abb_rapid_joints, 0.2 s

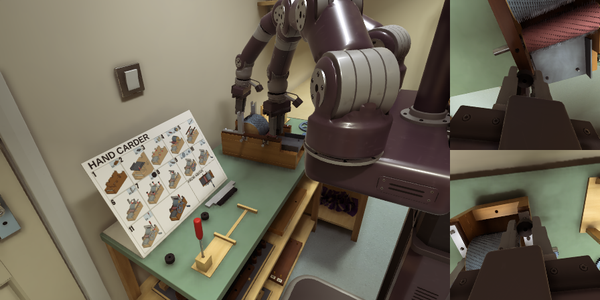R joints 16 63 7 65 5 37 -24, 593 -327 163, 14 1 -99, 9 -100 0, 24. L joints -53 51 29 57 0 42 28, 360 -211 157, 0 -1 -100, -42 -91 1, 25. Torso joints 820. Base. Camera -3 625 581, 52 -70 -48, -83 -56 -7
T_ROB_R: MoveAbsJ [15.6,63.4,7.0,64.9,4.6,36.9,-24.3], vmax, fine, tool0;
T_ROB_R: g_MoveTo 23.6;
T_ROB_L: MoveAbsJ [-53.2,50.8,29.1,57.1,0.2,42.5,28.2], vmax, fine, tool0;
T_ROB_L: g_MoveTo 24.7;
Set_torso [819.6];
Set_base [0.0,0.0,0.0];

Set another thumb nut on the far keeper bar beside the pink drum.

T_ROB_R: MoveAbsJ [15.6,63.4,7.0,65.0,4.6,36.8,-24.4], vmax, fine, tool0;
T_ROB_R: g_MoveTo 0.4;
T_ROB_L: MoveAbsJ [-53.3,50.8,29.2,57.2,-0.1,42.2,28.5], vmax, fine, tool0;
T_ROB_L: g_MoveTo 0.0;
